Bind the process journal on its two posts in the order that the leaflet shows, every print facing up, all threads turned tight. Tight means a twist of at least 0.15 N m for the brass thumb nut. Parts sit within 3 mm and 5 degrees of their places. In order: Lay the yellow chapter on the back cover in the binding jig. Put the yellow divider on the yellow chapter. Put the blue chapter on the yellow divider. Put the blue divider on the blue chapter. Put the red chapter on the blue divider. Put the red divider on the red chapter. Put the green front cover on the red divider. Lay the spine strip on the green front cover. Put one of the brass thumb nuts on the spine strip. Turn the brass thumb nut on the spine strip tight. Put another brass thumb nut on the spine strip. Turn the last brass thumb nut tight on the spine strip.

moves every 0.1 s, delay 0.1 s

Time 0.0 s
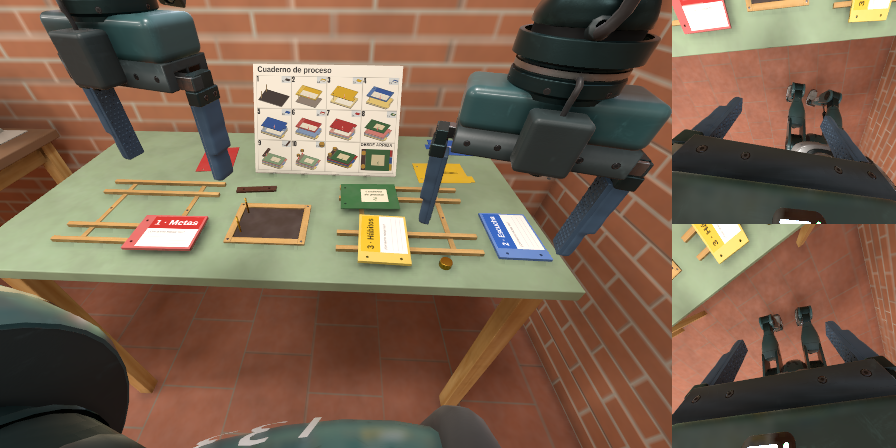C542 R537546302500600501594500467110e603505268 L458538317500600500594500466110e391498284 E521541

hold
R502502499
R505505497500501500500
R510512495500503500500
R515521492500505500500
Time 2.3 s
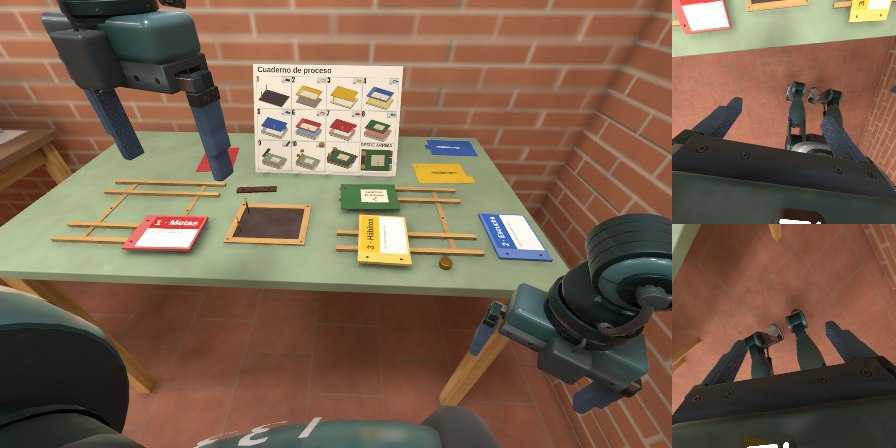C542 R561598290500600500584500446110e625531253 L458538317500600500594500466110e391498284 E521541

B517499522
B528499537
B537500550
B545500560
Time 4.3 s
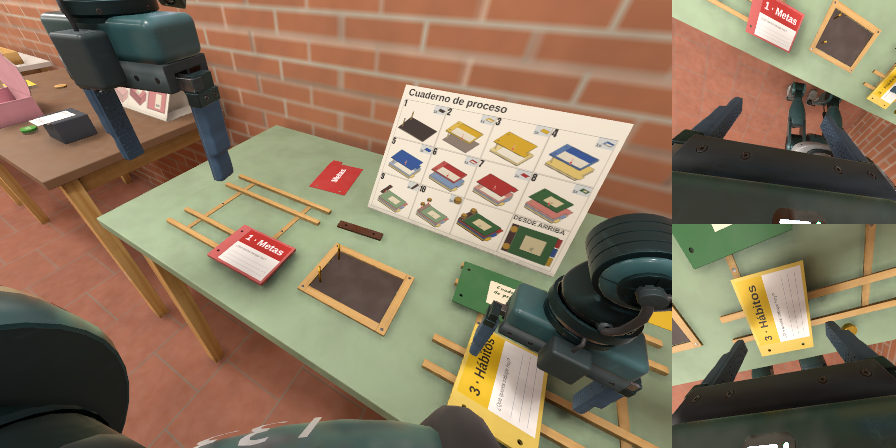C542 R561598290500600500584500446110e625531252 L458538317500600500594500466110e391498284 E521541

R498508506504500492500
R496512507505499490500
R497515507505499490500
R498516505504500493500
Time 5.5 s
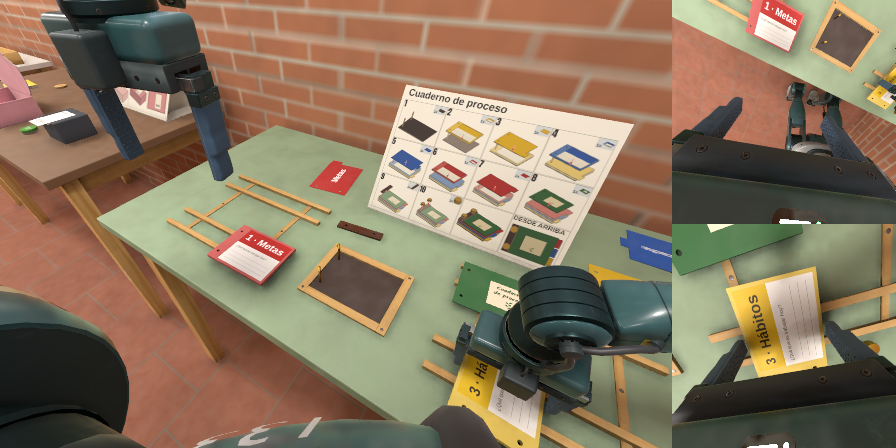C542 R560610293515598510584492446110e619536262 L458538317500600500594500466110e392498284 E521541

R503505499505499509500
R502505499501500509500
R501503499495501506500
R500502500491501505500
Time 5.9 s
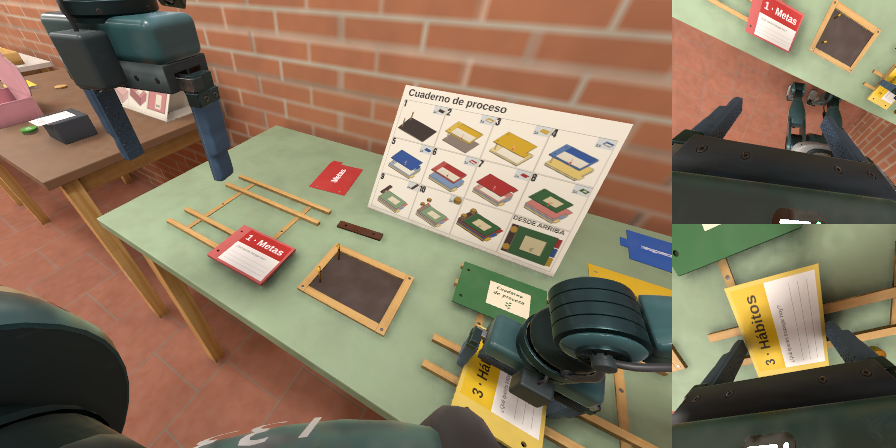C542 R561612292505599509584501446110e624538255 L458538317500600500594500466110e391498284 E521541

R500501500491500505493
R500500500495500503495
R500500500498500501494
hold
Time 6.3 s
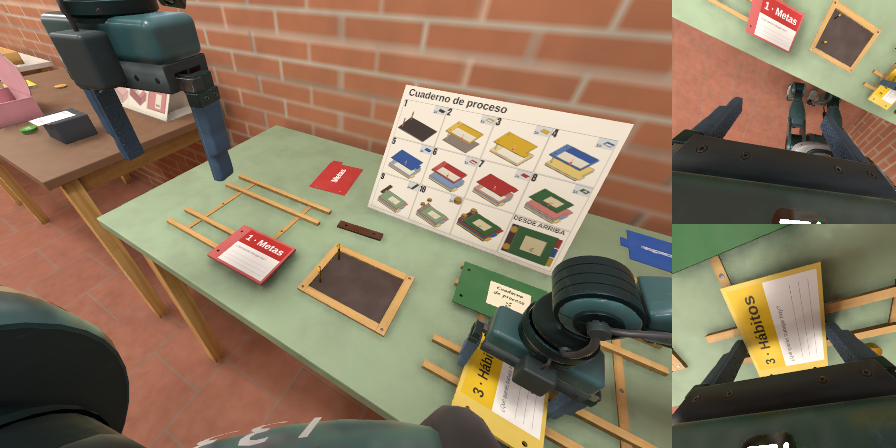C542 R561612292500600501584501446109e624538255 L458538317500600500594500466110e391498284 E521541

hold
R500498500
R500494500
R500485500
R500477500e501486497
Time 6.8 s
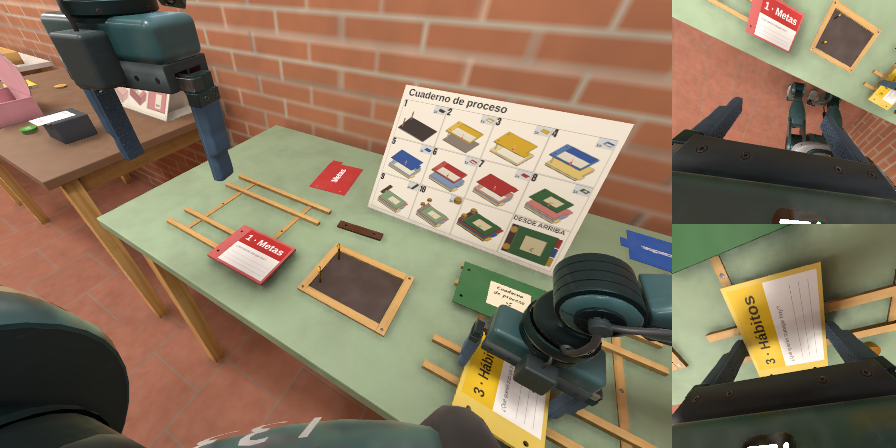C542 R561610292500600500584500446109e624537255 L458538317500600500594500466110e391498284 E521541

R500473500e499483498
R500473500499500500500
R500479500
R501487500
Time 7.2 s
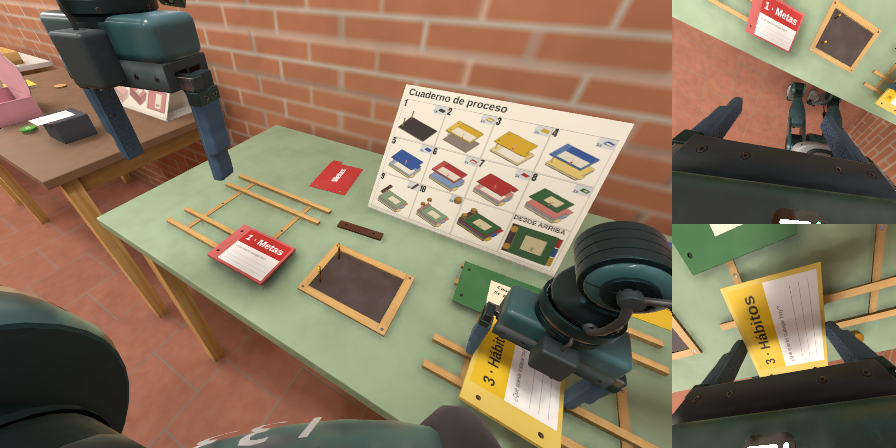C542 R561598292500600500584500446109e624530253 L458538317500600500594500466110e392498284 E521541

R500494500
hold
hold
hold
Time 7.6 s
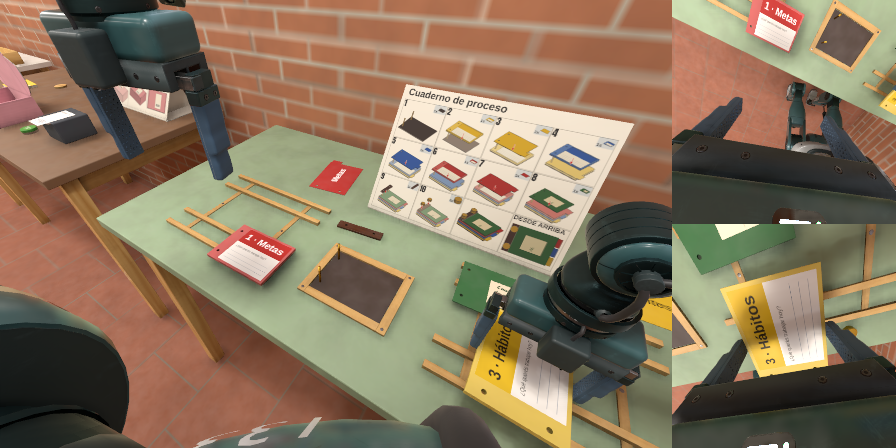C542 R561596292500600500584500446109e624530253 L458538317500600500594500466110e392498284 E521541

R494500506500506500500
R486500513500513500500
R477500521501522499500
R469500529501530499500
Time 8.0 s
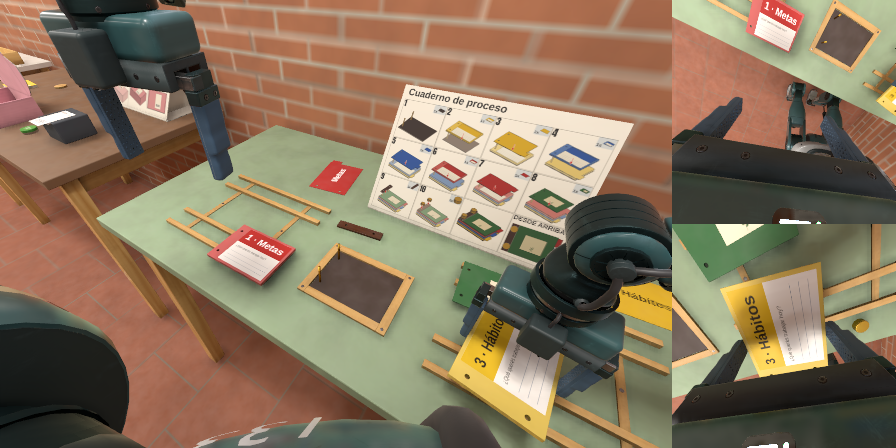C542 R555596297500600500572500430109e620529260 L458538317500600500594500466110e391498284 E521541

R460501537501538499500
R454502541501543499500e455499545
R451502543501546499500e449498542
R452503544501546499500e448502536
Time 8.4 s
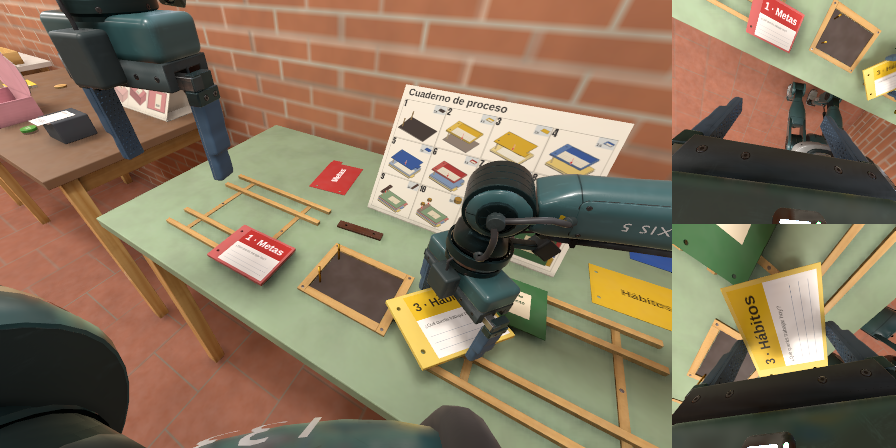C542 R536597314502600500517499401109e600529279 L458538317500600500594500466110e392498284 E521541

R456504540501542500500e449503529
R462504534501536500500e454505522
R470503527501529499500
R477502521501522499500
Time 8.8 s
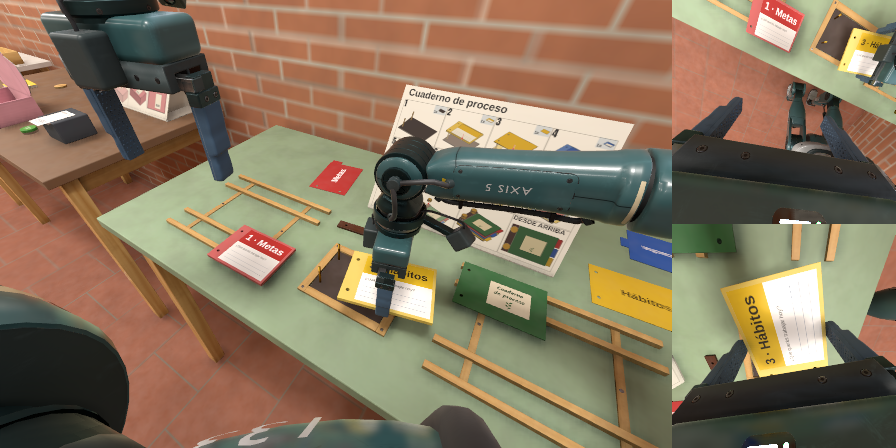C542 R519599329503600498462499407109e579532289 L458539317500600500594500466110e392498284 E521541

R486502514501514500500
R492501508501509500500
hold
R499500501
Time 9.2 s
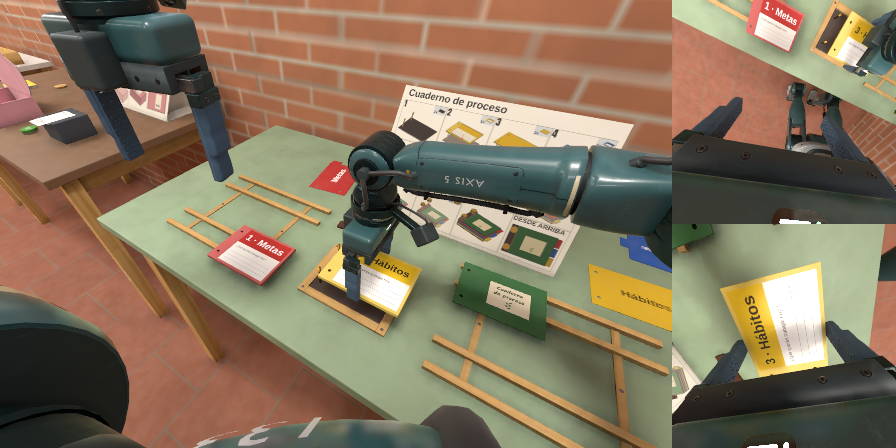C542 R514600333503600499448500414109e573533291 L458539317500600500594500466110e391498284 E521541

hold
hold
R494501507
R488503514500500501500
R488504513
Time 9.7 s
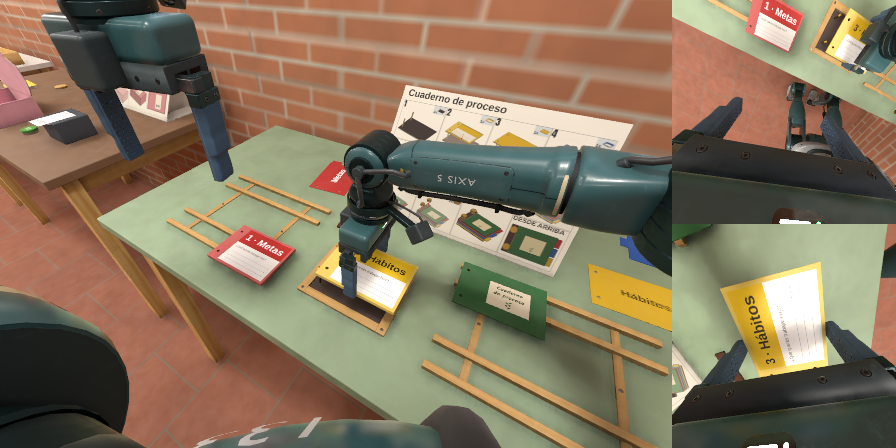C542 R511600336503600498448500414109e569534292 L458539317500600500594500466110e391498284 E521541

R492504509
R497503505
hold
R500500500
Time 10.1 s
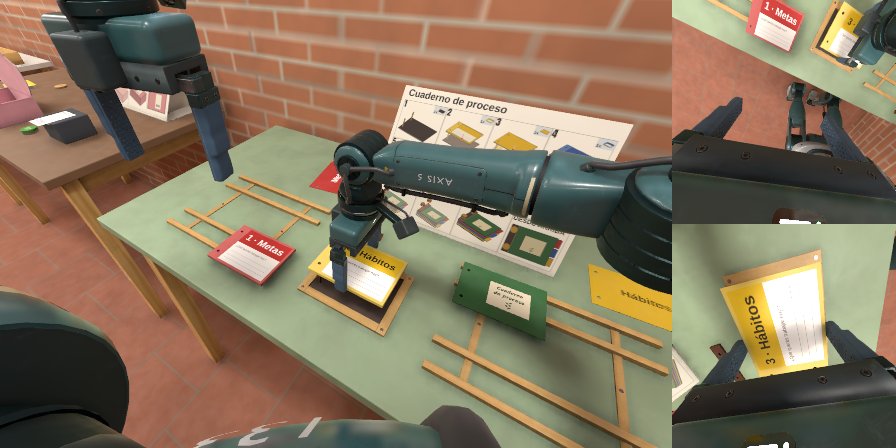C542 R509602338502600499448500414109e566535292 L458539317500600500594500466110e391498284 E521541

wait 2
R500500500
R500501500
R500503500
R500505500
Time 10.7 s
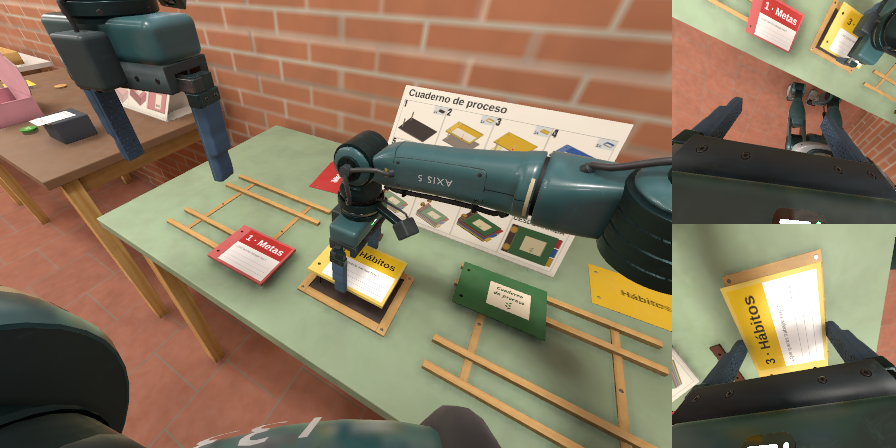C542 R509602338502600499448500414109e566536292 L458539317500600500594500466110e391498284 E521541

R500509500
R500512500
R500513500
R500513499500499500500
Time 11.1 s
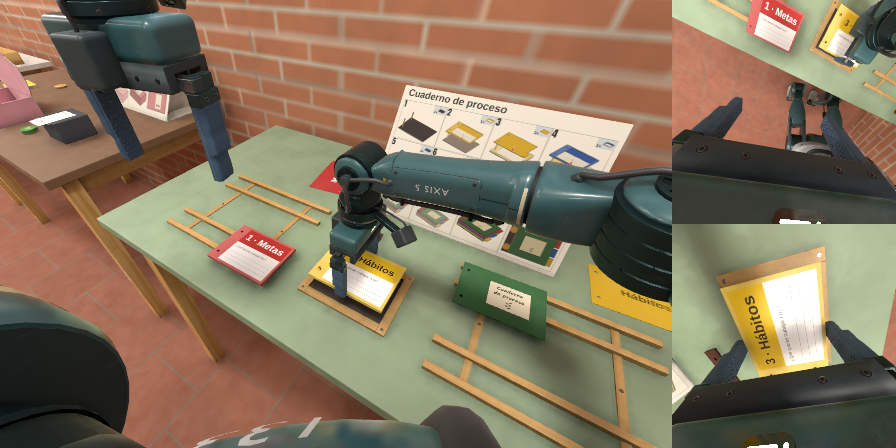C542 R509607338502600499448500414109e565538292 L458539317500600500594500466110e391498284 E521541

R500513499
R500512500
R500509500
R500504500
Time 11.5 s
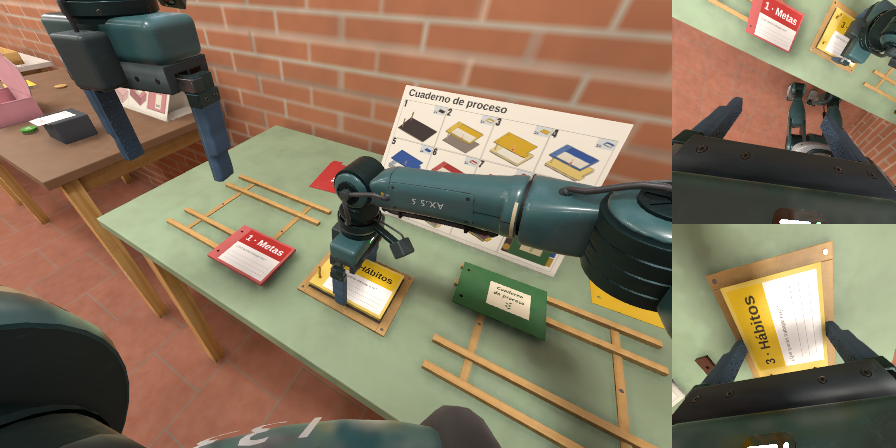C542 R509613338502600499449500414109e565541292 L458539317500600500594500466110e391498284 E521541

R500501500
hold
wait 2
R500500500500500500510
hold
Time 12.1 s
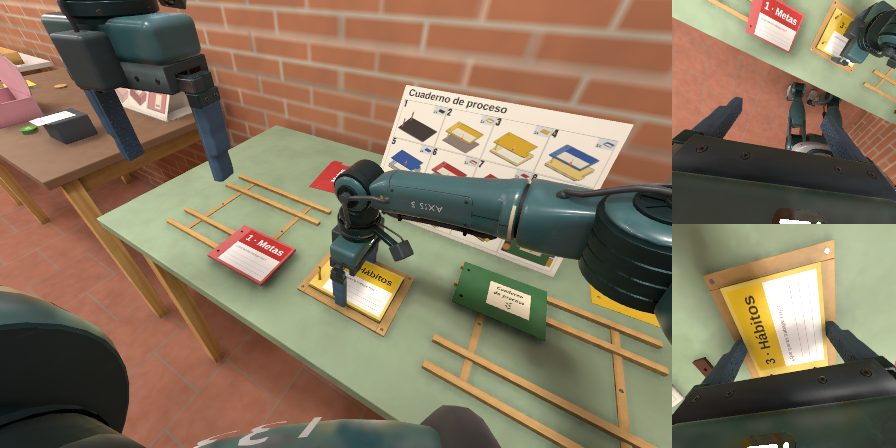C542 R509613338502600499449500414110e565541292 L458539317500600500594500466110e391498284 E521541

hold
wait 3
R500497501
R500494501
R500487500
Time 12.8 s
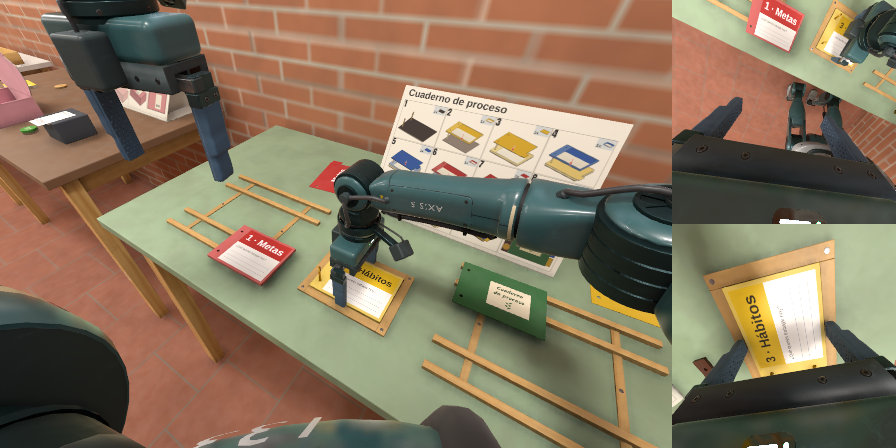C542 R509612338502600499449500414110e565541292 L458539317500600500594500466110e391498284 E521541

R501480500
R501476500
R502476499
R516484494
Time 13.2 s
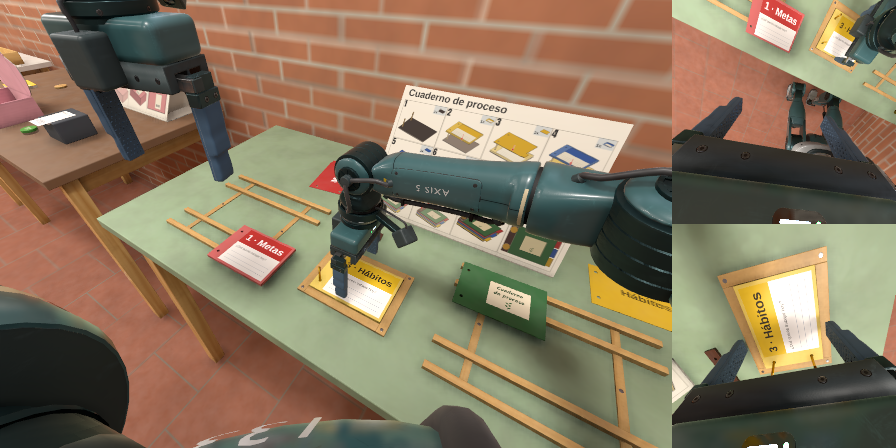C542 R510602338502600499449500414110e566535292 L458539317500600500594500466110e391498284 E521541

R533493489
R550498485
R560498483
R564497483
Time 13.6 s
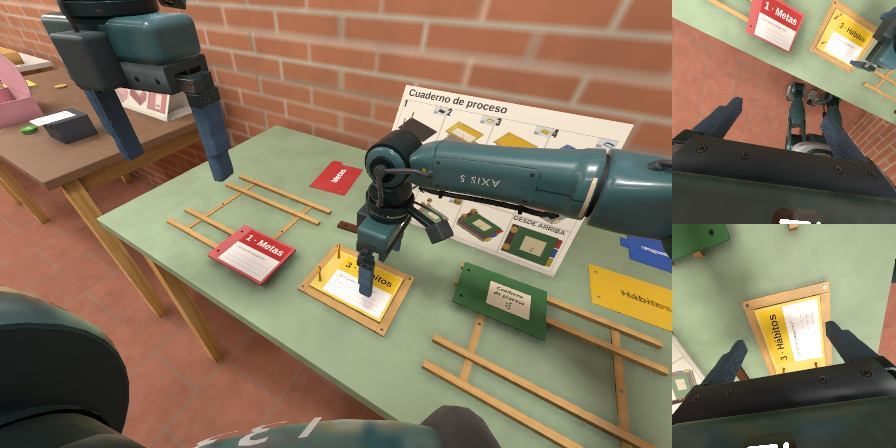C542 R526600333502600499449501414110e587532287 L458539317500600500594500466110e391498284 E521541

R564498484500499501500
R566498485
R566499487e542496466
R566499489e536497466
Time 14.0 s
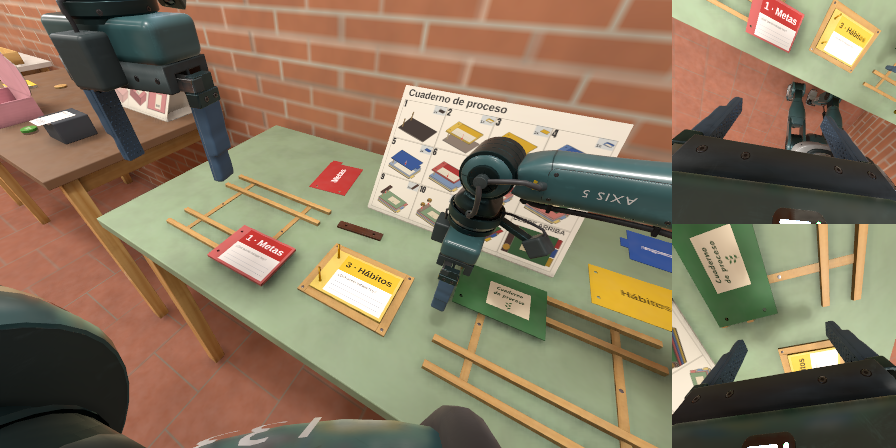C542 R555599327501600500450501413110e609531273 L458539317500600500594499466110e391498284 E521541

R565499491e532500465
R566499493499499500500e527502467
R565499495e522501469
R566500496500500500500
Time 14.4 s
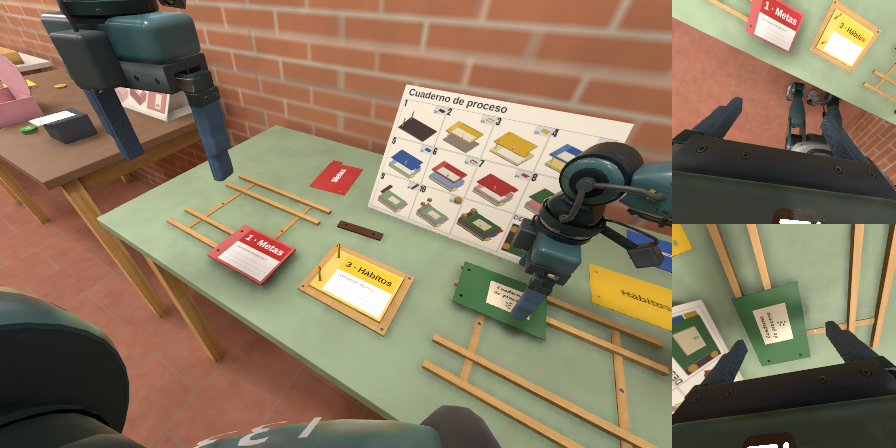C542 R584598324500600500451500413110e621531259 L458538317500600500594500466110e391498284 E521541

R566500498
R567500500
R566499501500499500500
R559500502
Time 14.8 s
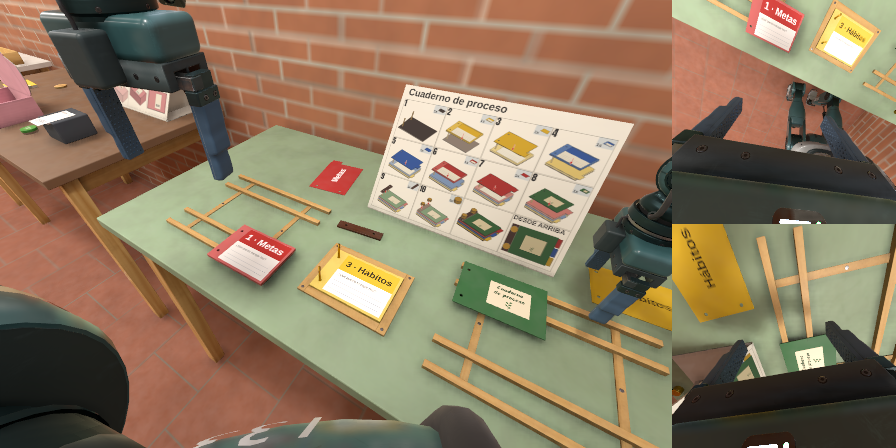C542 R616598324500600500451500413110e626533251 L458538317500600500594500466110e391498284 E521541

R552500503
R541500504
R530500504
R519500503
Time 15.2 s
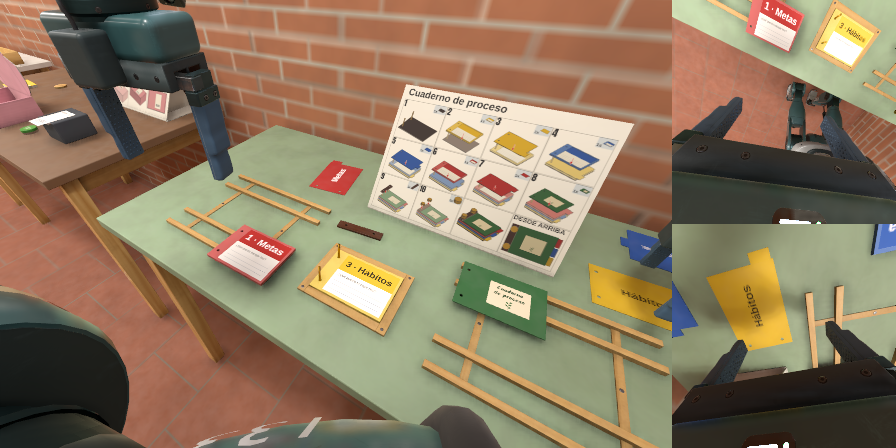C542 R634598326499600500451499413110e625535252 L458538317500600500594500466110e391498284 E521541

R512500502
R505500501
hold
R500500500
